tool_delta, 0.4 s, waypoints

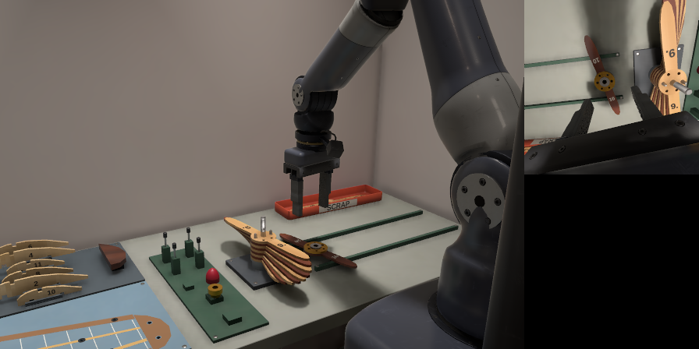R 96 361 932, -1 100 -1, -77 -1 -64, 63. Base. Camera 476, 0 30 95, 100 0 0

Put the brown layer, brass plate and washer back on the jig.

R502483571500500500500 B500500500
